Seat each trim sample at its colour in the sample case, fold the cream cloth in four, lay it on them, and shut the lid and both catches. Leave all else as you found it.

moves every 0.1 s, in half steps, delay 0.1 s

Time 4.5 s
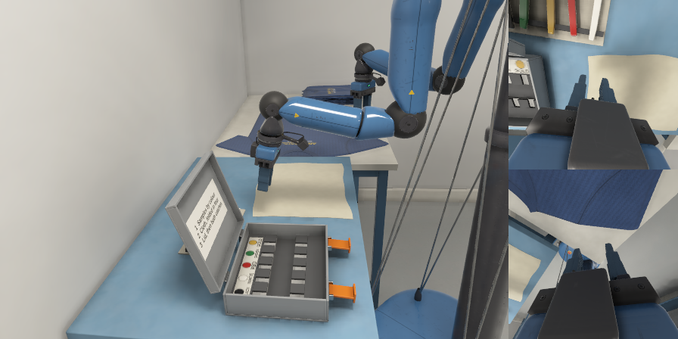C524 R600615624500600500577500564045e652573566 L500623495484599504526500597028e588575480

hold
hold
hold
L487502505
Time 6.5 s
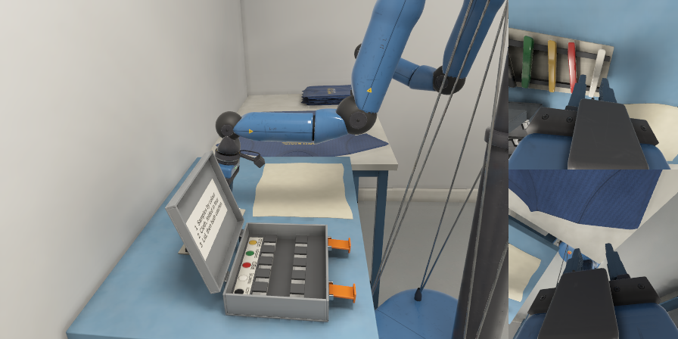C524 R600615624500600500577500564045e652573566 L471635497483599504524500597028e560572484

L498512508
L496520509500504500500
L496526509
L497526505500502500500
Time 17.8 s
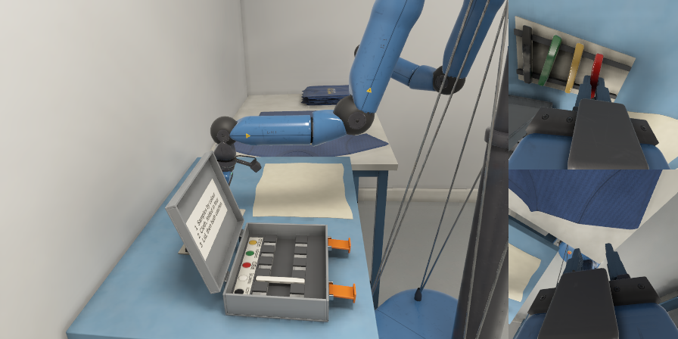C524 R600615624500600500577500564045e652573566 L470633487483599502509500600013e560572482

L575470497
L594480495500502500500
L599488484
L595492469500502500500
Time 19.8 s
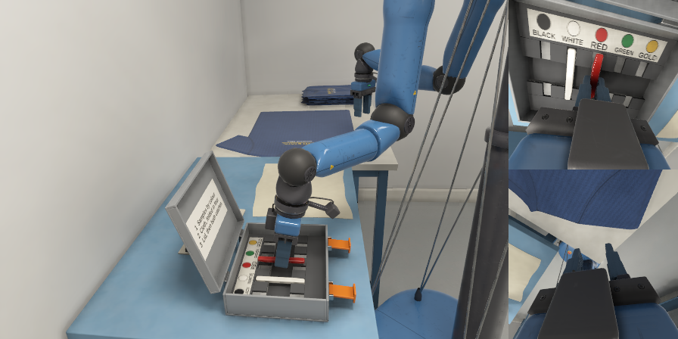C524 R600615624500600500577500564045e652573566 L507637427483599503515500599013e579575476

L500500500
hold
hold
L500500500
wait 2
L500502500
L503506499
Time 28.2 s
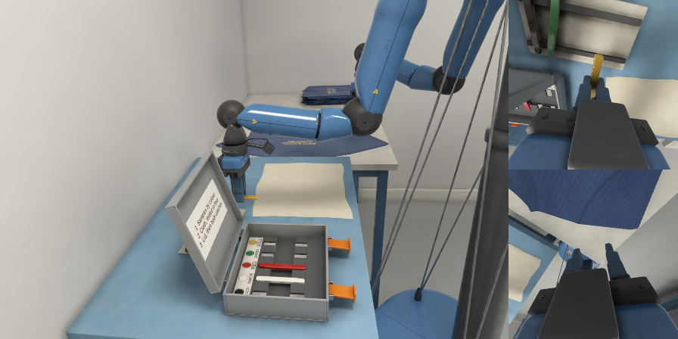C524 R600615624500600500577500564045e652573566 L488627480500600494522506597013e568574481

L590500404496494503500
L585500404497494501500
L577502406499496502500
L558512419498496504500
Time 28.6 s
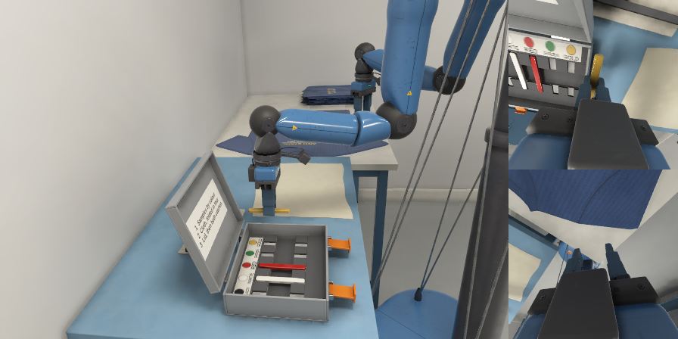C524 R600615624500600500577500564045e652573566 L507626459498600494518506598013e586575481

L538524436498496504500
L514536458499498502500
L496544476499500502500
L490536488
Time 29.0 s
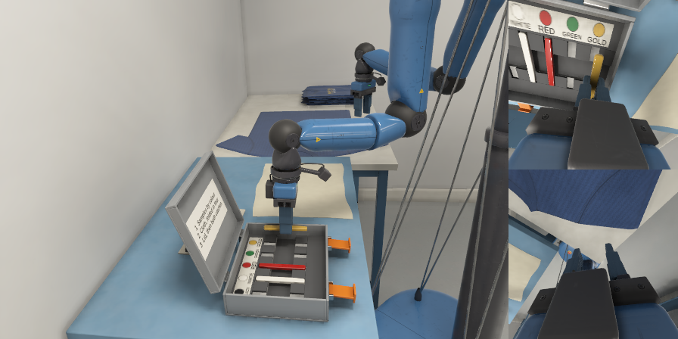C524 R600615624500600500577500564045e652573566 L511634450496600494516507599013e588575482

L494524495
L496512498
hold
hold
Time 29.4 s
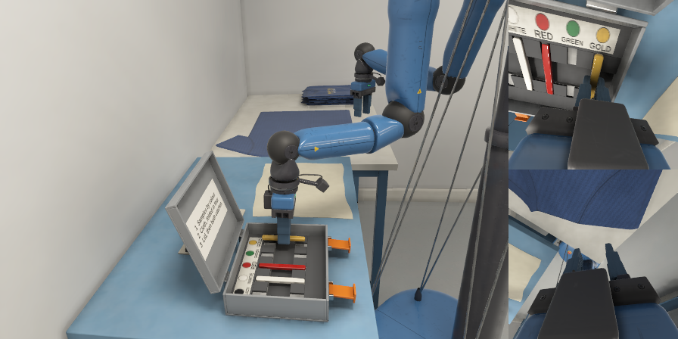C524 R600615624500600500577500564045e652573566 L510637449496600493516507598013e587575482

L500500500
hold
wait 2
L501502498
L504506497
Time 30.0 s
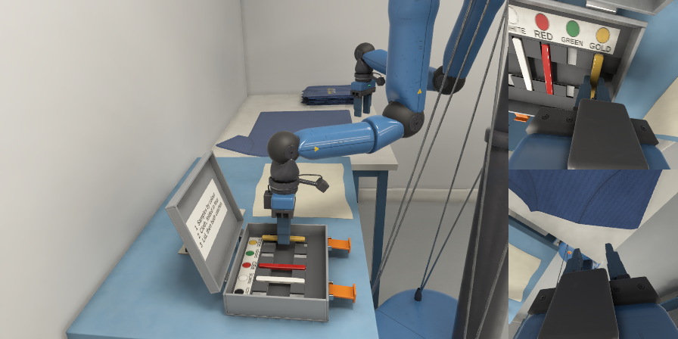C524 R600615624500600500577500564045e652573566 L510637449496600493516507598013e587575482

L505510498
L505512498
L503514499
L503514499
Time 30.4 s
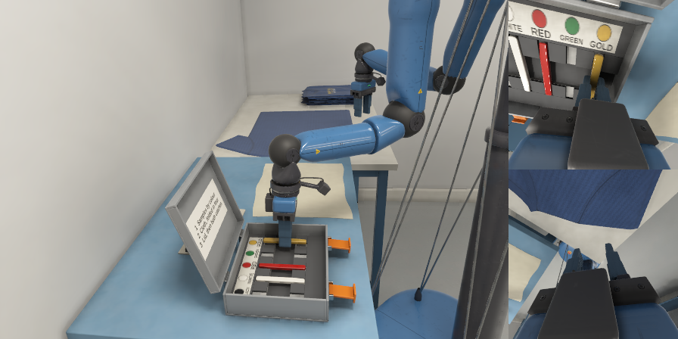C524 R600615624500600500577500564045e652573566 L511640448496600493516507598013e588575482

L502510501
L500506500
L500506500
hold
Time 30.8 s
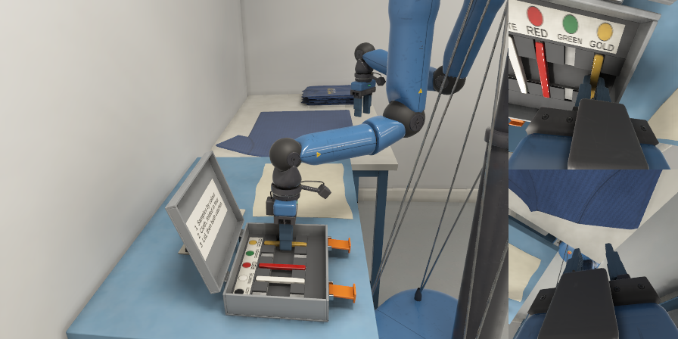C524 R600615624500600500577500564045e652573566 L511641448496600493516508598013e588575482

hold
L500502500502500501510
L500500500
hold
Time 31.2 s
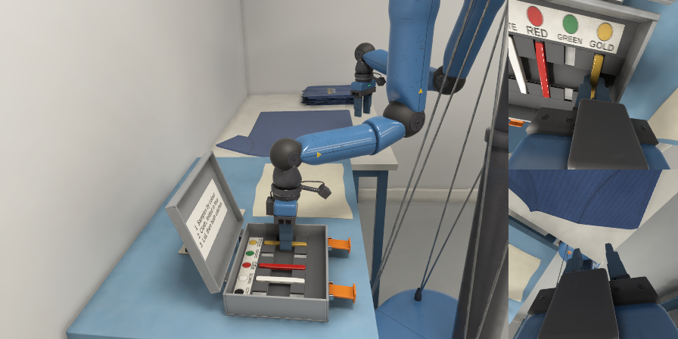C524 R600615624500600500577500564045e652573566 L511641448496600494516507599020e588575482

hold
hold
L500494500
L500480500
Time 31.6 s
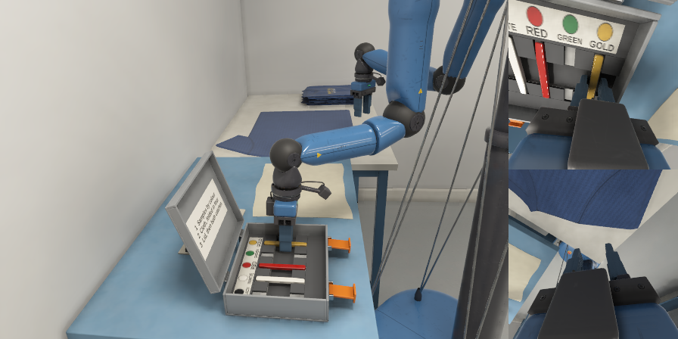C524 R600615624500600500577500564045e652573566 L511641448495600494516507599023e588575482

L499464502
L494450513498502499500
L483442525496502498500
L467454549495506497500
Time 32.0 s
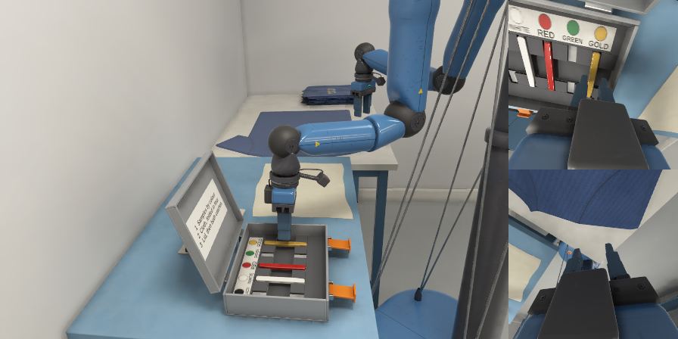C524 R600615624500600500577500564045e652573566 L510631451496600492517508598023e588575482

L453472573490508497500
L442488590487510498500
L435496600487512498500
L429500594488512497500
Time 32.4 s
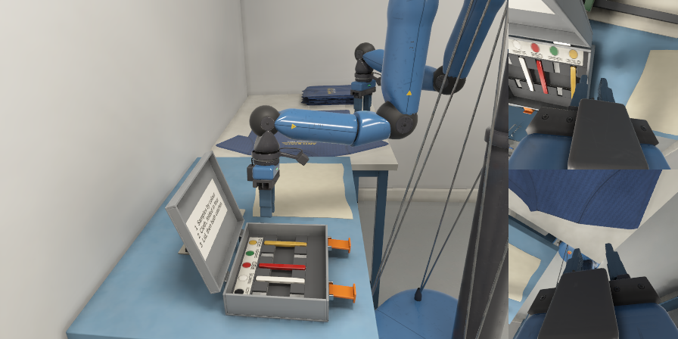C524 R600615624500600500577500564045e652573566 L498627470496599483524517596023e579575480

L424502578488512497500
L419504552487512498500
L417504524489512499500
L416506494490512497500
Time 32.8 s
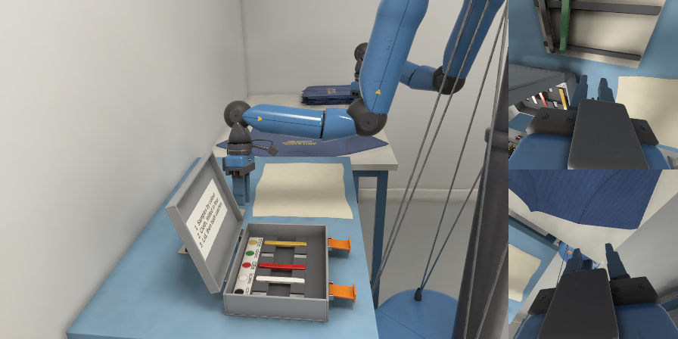C524 R600615624500600500577500564045e652573566 L480628482497597474533525591023e561572484

L418510471490510497500
L429514458494508499500
L446518456496506500500
L468522457
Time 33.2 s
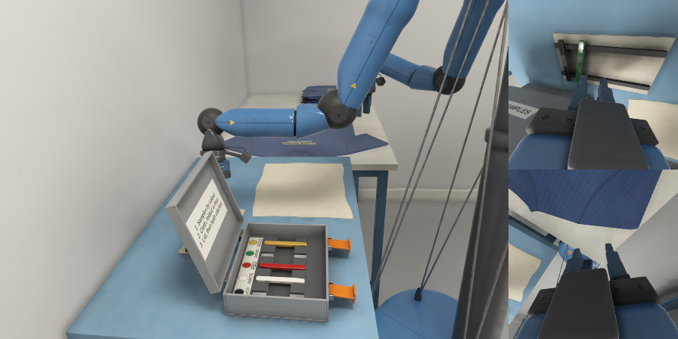C524 R600615624500600500577500564045e652573566 L465631474497595469539530587023e546567484

L485524459497502501500
L494520468
L496512480
hold
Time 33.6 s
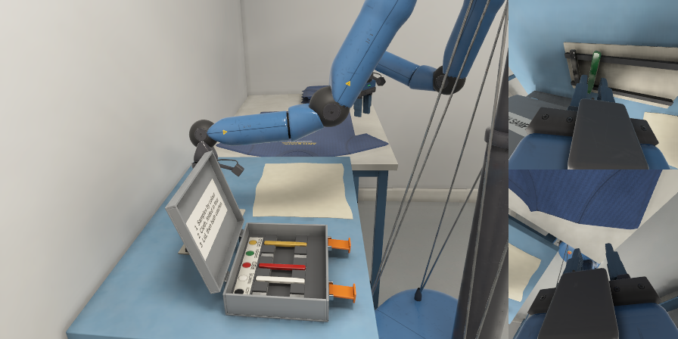C524 R600615624500600500577500564045e652573566 L462635467497595468540531586023e543565482

L501502498
hold
hold
L501504498
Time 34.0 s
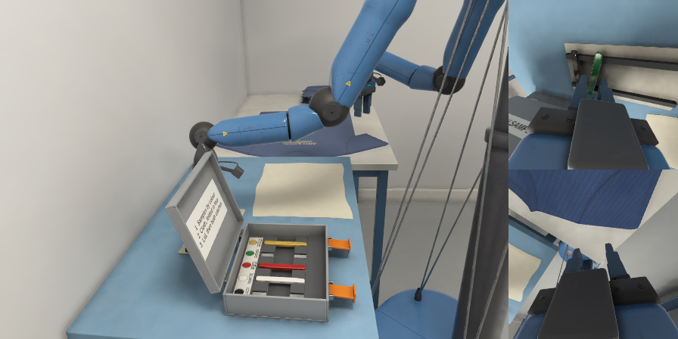C524 R600615624500600500577500564045e652573566 L462636467496595468540531586023e543565482

L500512496
L501522494
L501526494
L501524494
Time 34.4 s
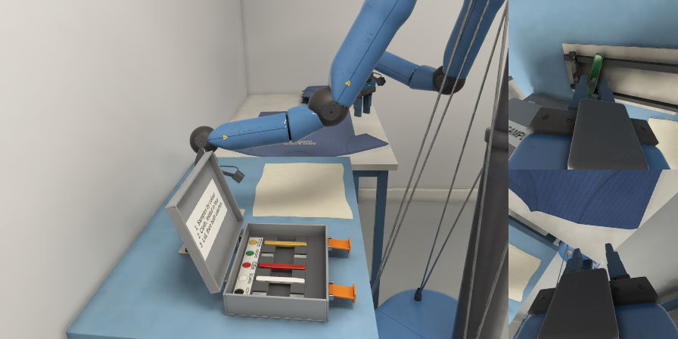C524 R600615624500600500577500564045e652573566 L462640466496595468540531586023e542565482

L500516496
hold
L501502498
L501502498502500501484
